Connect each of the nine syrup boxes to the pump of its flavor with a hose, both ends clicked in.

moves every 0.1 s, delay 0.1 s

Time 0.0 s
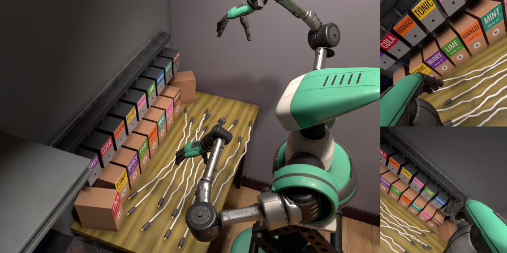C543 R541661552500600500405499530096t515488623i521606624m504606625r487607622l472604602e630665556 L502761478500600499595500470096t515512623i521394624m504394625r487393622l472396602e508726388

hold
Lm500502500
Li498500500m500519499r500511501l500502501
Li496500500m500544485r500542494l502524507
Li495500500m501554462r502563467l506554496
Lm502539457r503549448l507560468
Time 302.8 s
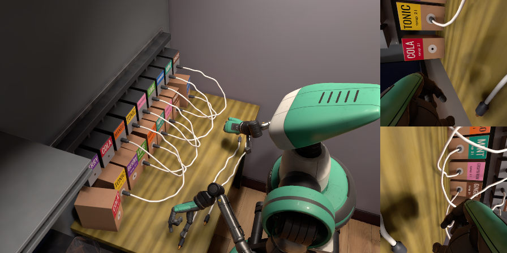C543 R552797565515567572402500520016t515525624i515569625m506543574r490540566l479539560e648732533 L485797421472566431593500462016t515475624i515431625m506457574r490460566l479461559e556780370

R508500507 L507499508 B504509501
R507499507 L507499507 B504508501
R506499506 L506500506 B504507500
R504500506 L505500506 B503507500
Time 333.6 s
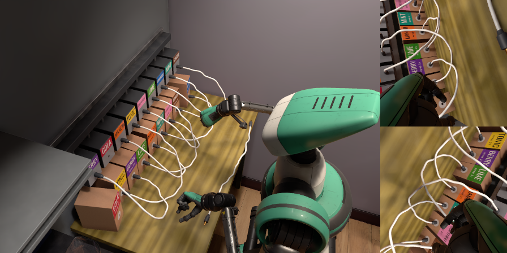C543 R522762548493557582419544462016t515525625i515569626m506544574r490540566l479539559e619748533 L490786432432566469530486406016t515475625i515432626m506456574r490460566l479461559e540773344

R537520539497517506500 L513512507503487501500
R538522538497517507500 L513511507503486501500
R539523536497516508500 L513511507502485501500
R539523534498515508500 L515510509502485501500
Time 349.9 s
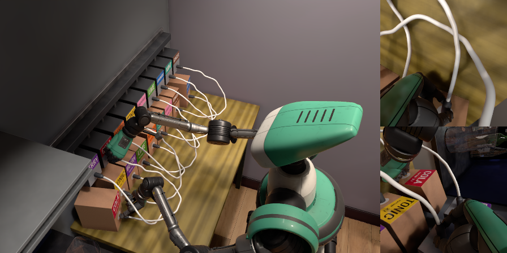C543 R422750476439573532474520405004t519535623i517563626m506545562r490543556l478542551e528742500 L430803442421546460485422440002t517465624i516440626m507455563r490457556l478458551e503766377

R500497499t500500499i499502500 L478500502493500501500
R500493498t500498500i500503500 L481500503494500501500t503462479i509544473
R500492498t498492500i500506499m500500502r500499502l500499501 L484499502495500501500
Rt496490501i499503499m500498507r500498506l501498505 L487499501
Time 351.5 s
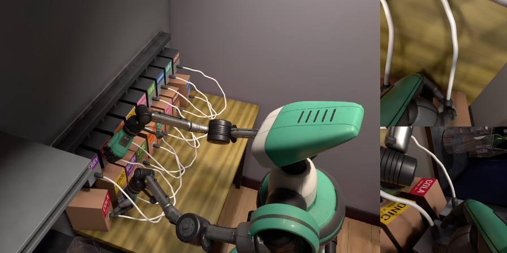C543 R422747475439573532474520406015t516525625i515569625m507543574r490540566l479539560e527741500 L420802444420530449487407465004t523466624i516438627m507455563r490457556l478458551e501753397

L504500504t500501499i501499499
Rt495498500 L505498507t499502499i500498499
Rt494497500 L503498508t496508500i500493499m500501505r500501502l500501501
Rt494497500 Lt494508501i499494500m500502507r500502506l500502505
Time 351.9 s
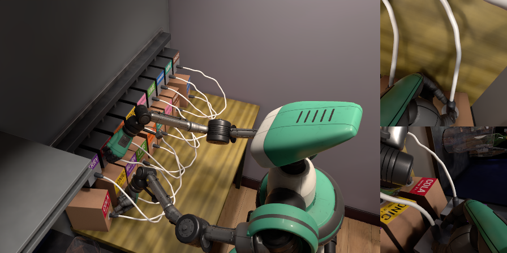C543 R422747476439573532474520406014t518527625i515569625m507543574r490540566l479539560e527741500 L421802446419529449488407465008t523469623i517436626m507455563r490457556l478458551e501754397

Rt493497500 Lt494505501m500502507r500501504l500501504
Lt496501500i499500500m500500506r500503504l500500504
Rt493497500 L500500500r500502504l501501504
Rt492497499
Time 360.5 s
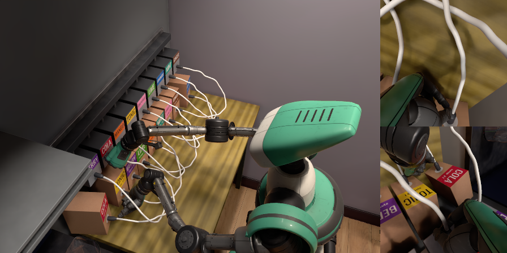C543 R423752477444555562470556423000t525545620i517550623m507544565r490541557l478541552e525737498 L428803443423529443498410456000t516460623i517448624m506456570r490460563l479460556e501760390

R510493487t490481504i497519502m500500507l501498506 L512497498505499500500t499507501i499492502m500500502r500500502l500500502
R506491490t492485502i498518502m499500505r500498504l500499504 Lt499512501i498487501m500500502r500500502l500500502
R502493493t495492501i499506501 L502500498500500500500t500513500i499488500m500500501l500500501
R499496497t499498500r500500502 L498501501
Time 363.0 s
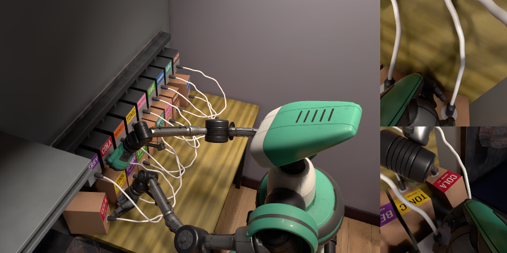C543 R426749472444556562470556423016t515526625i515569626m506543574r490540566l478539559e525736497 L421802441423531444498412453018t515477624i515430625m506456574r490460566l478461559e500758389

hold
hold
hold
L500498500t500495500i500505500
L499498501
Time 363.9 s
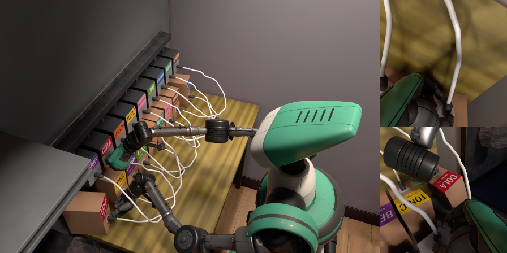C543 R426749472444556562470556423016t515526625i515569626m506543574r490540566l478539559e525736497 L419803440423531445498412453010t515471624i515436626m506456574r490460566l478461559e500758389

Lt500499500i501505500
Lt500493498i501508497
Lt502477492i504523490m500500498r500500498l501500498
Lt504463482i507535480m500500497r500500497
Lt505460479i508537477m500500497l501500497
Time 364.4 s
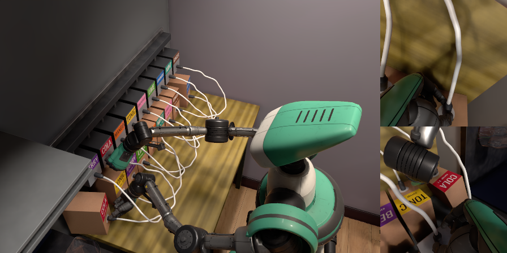C543 R426749472444556562470556422016t515526625i515569626m506543574r490540566l478539559e525736497 L419803440423531445498412453004t515468624i516441625m506456573r491460565l479461558e500758389

L501499500t506460479i509538477m500500497r500500497
L502499500i508538477m500500497l500500498
L505499500m500500497r499500497l500500498
L508499500m500500497r499500497l500500498
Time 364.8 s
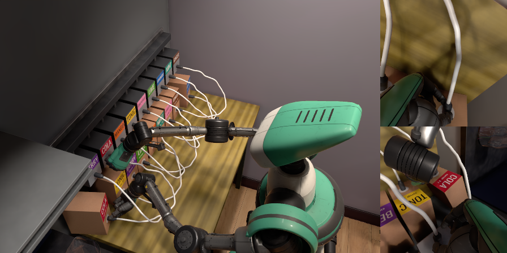C543 R426749472444556562470556422016t515526625i515569626m506543574r490540566l478539559e525736497 L419803440423531445498412453003t515466624i516441625m506456569r491460561l479461555e500758389

L510498500e498501493
L512498500m500500497r500499497l500499498
L513498499
L514499499t506462479m500500497l500499498
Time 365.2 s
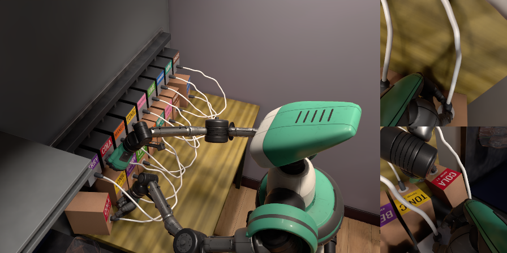C543 R426749472444556562470556422016t515526625i515569626m506543574r490540566l478539559e525737497 L423803440423531445498412453003t515466624i516441625m506456566r490459558l478460553e500758387

L515499500
L514499500m500499498r500499499l500499499
L513499500
L510499500
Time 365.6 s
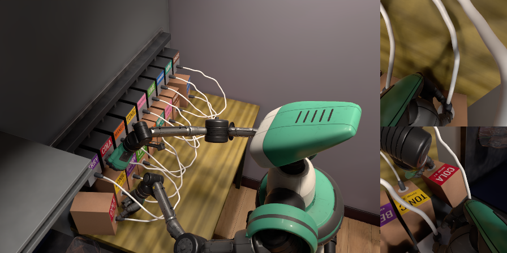C543 R426749472444556562470556422016t515526625i515569626m506543574r490540566l478539559e525736497 L428803439423531445498412453003t515466624i516441625m507455563r490459556l478459551e500761384

L508499500t504470487i506531484r500499500
L504499500t501489497i501511496
L500499500t500501500i500499500r500501500
L498499500i500499500r500501500
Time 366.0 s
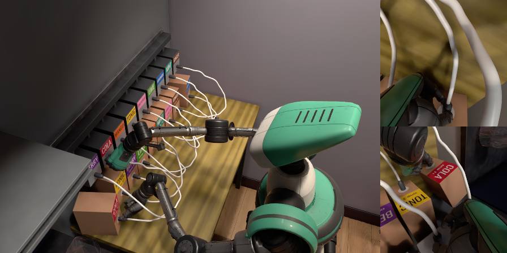C543 R426749472444556562470556423016t515526625i515569626m506543574r490540566l478539559e525736497 L430803439423531445498412453005t515467624i516440625m507455563r490458556l478458551e501762382

L498499501t500501500i500499500
L499497504t500502500i500499500
L500496506t500506500i500495500m500500502r500500502l500501501
L501496506t500507500i500493500m500501505r500502503l500500503
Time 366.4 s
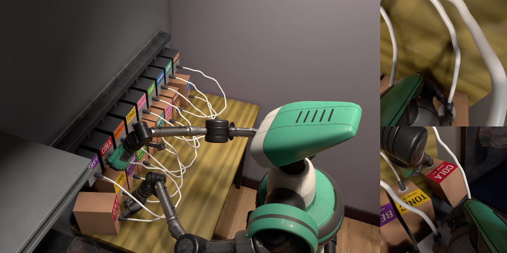C543 R426749472444556562470556423016t515526625i515569626m506543574r490540566l478539559e525736497 L430802440423531445498412453009t515469624i516437626m507455563r490459556l478459551e501761383

Lt500504500i499495500m500502507r500501505l500501504
Lm500501504l501503504
Lm500499504r500500503l501502503
Lm500499503r500500502l501501504
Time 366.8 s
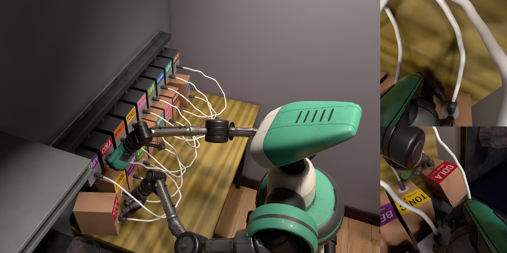C543 R426749472444556562470556423016t515526625i515569626m506543574r490540566l478539559e525736497 L430801442423531445498412453016t515475624i515431626m507456569r490460562l478461556e501761385

R503494498 L505496503501500500500r500500502l500499503
R507485495 L513489508504501500500m500500502r500500502l500500502
R513477495 L521483511507501499500r500500502l500500501
R520474497498501501500 L527479510508501499500
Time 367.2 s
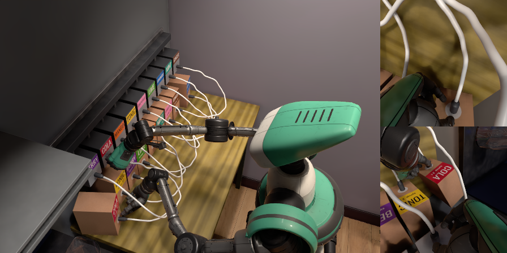C543 R427745471444556561470556422016t515526625i515569626m506543574r490540566l478539559e525736497 L433799444422533447497413450016t515475624i515431626m507456572r490460564l478461559e501761384

R526476501497501501500 L531478508509501499500m499501501r500500501
R530480506497501501500e509501521 L533477505509501499500
R532484512497502501500e512497529 L532478501508501499500m500501501
R534486515497503501500e515498531 L531479499507502500500m500500501
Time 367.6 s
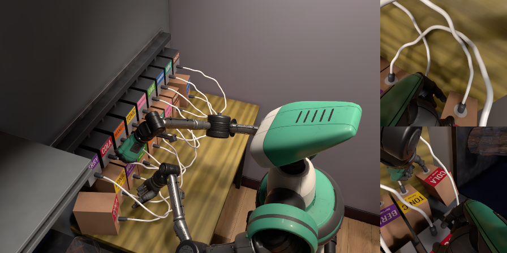C543 R438736472444557560468552421016t515526625i515569626m506543574r490540566l478539559e527735503 L446790447422541453495420440016t515475624i515431626m506456573r490460565l478461560e501763379

R537490519496503501500 L531480497507502500500
R541492523496503501500 L532478495507501499500
R545496527496505501500t500495500i500504500 L533478492507501498500t500506501i500495500
R547498529496506501500t500491500i500508500 L533479490508501499500t500509501i500492500
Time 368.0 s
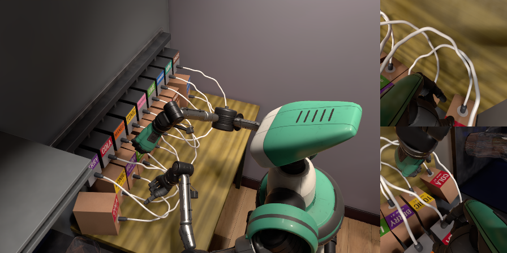C543 R453732480444558559464547420016t515525625i515570626m506543574r490540566l478539559e534737515 L459782446421546459493427432016t515475624i515431626m506456574r490460566l478461560e503765374

R548502529496506501500 L533481487509501499500t500508500i500493500
R548504529496506501500 L532483485509500499500
R546506529496506501500 L530485482510500498500
R544508530496507501500 L528488481511500498500
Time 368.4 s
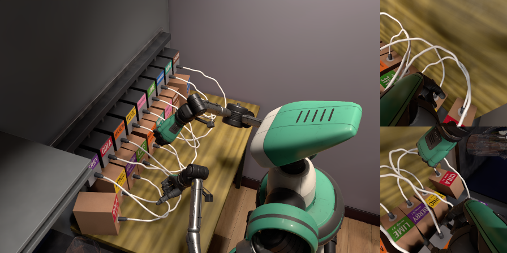C543 R472733491447560560456542420028t515517625i515577626m506543574r490540566l478539559e547743528 L472775441421551467490436423029t515483624i515423626m506456574r490460566l478461560e505768367

R539509526497506501500 L524491481510500498500
R532508521498505500500 L520494483508499499500
R521506514499504500500 L513497487505499499500
R510503507
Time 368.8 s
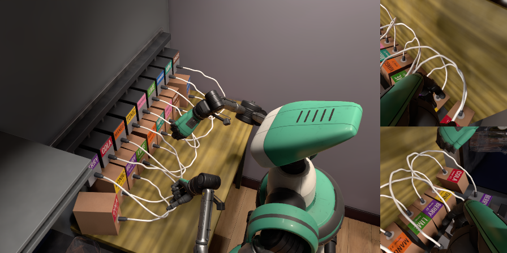C543 R487736501451562561450538422029t515517625i515577626m506543574r490540566l478539559e563747537 L481772434422557475489447416029t515484624i515423626m506456574r490460566l478461560e509771357

L500500499501500500500
hold
hold
hold
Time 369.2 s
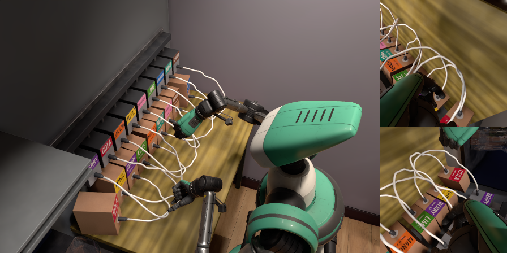C543 R488737502451562562449538423029t515517625i515577626m506543574r490540566l478539559e566747539 L482772433422557476489449415029t515484624i515423626m506456574r490460566l478461560e510772355

hold
hold
hold
hold
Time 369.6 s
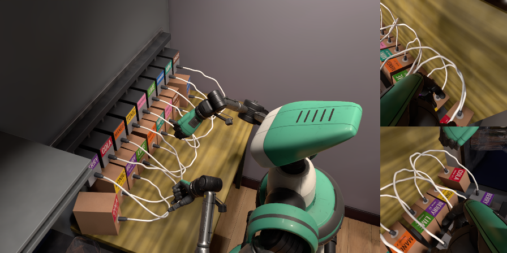C543 R489737502452562562449538423029t515517625i515577626m506543574r490540566l478539559e566747539 L482772433422557475489449415029t515484624i515423626m506456574r490460566l478461560e510772355

hold
hold
hold
hold
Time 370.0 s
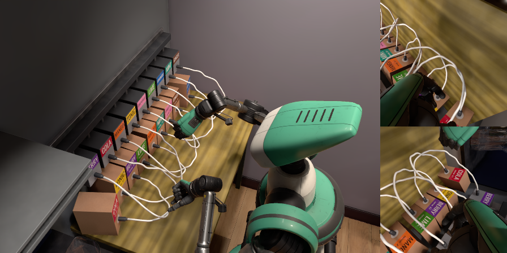C543 R489737502452562562449538423029t515517625i515577626m506543574r490540566l478539559e566747539 L482772433422557475489449415029t515484624i515423626m506456574r490460566l478461560e510772355

done
